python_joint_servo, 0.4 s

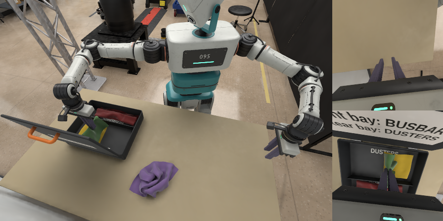R joints 86 103 -85 99 -89 90 18, 299 -592 119, 0 -1 -100, -37 -93 1, 4. L joints 79 45 -79 86 82 -93 -71, 522 269 82, 0 0 -100, -93 36 0, 30. Torso joints 395. Base. Camera 746 -230 780, -61 4 -79, 10 99 -2
right.servo_j([1.499, 1.793, -1.489, 1.721, -1.562, 1.578, 0.307])
right.gripper.move(0.004)
left.servo_j([1.376, 0.786, -1.372, 1.505, 1.424, -1.622, -1.242])
left.gripper.move(0.030)
torso.move(0.395)
base.move(0.000, 0.000, 0.000)

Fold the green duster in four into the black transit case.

right.servo_j([1.468, 1.766, -1.511, 1.792, -1.593, 1.534, 0.406])
right.gripper.move(0.001)
